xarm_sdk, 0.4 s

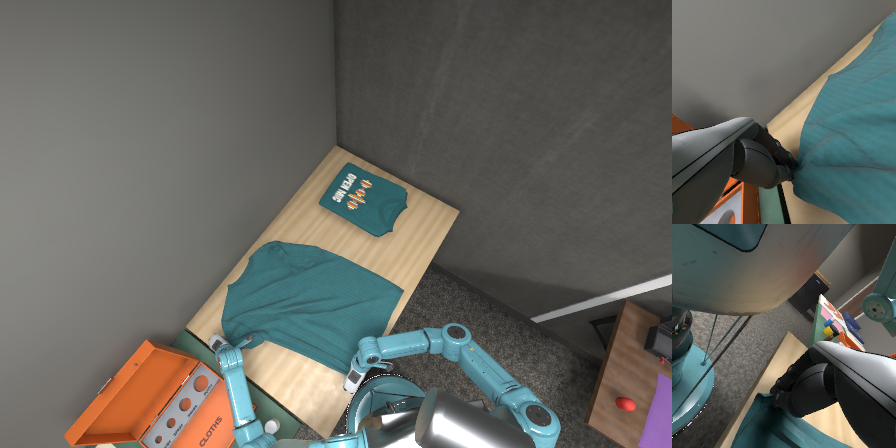R 230 181 36, 0 0 -100, -71 70 0, 0, tips 14 39 124, 22 46 124, 4 46 124. L 422 640 48, 0 0 -100, -61 -79 0, 0, tips 11 -44 124, 23 -51 126, 4 -48 125. Base. Camera 246 220 1385, 42 -4 -91, -14 -99 -2
right.set_servo_cartesian([229.7, 180.7, 36.4, -179.9, -0.1, -134.6])
right.set_gripper_position(0)
right.move_thumb(13.8, 39.3, 124.0)
right.move_index(21.5, 46.2, 124.3)
right.move_middle(3.8, 46.4, 124.5)
left.set_servo_cartesian([422.0, 640.2, 48.0, 179.9, 0.1, -37.4])
left.set_gripper_position(0)
left.move_thumb(11.4, -43.6, 123.8)
left.move_index(22.7, -51.1, 126.0)
left.move_middle(4.3, -48.3, 124.6)
base.move(0.0, 0.0, 0.0)

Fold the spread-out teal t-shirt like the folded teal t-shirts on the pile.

right.set_servo_cartesian([219.0, 185.8, 36.6, -179.9, -0.1, -132.5])
right.move_thumb(20.6, 79.0, 100.9)
right.move_index(16.5, 20.7, 108.8)
right.move_middle(5.0, 34.4, 116.9)
left.set_servo_cartesian([418.7, 646.8, 45.5, 179.9, 0.1, -37.4])
left.move_thumb(21.0, -82.5, 99.4)
left.move_index(17.5, -21.4, 109.1)
left.move_middle(5.4, -36.2, 117.6)
base.move(0.0, 0.1, 0.0)
